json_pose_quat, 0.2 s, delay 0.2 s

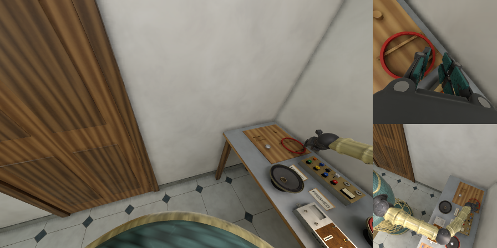R 889 -688 96, 58 -30 -75, -42 -91 4, 30. Base. Camera 133 19 777, 74 18 -65, 24 -97 0
{"arm": {"position": [0.889, -0.688, 0.096], "rotation": [0.094, 0.916, -0.195, 0.339], "gripper": 0.030}, "base": [0.000, 0.000, 0.000]}

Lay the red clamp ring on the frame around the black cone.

{"arm": {"position": [0.916, -0.707, 0.082], "rotation": [0.096, 0.902, -0.238, 0.346]}}
